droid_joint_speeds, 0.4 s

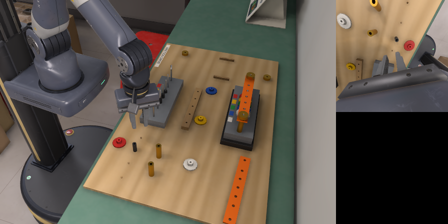R joints 19 31 93 0 57 32, 459 -134 895, -1 0 -100, -77 -64 0, 23. Torso joints 447. Base. Camera 773 -647 1521, -29 66 -70, 92 40 0

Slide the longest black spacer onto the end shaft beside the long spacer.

[0.19, 0.17, -0.05, 0.01, -0.13, -0.20, 0.79, 0.000, 0.000, 0.000, 0.000]
